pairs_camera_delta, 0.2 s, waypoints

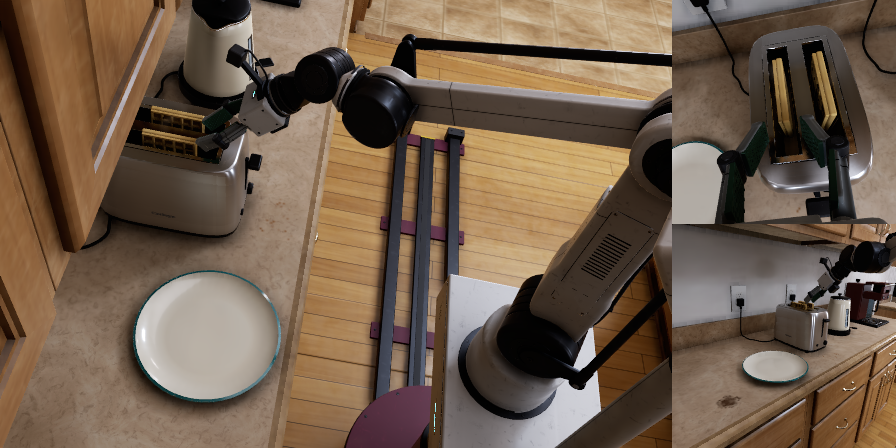R -216 -154 1184, -80 28 52, 11 -80 60, 36. Camera 1130, 16 -58 -80

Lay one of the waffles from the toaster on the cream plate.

position x=-7 y=-2 z=+0 rotation rx=+0.0 ry=-0.2 rz=+0.1
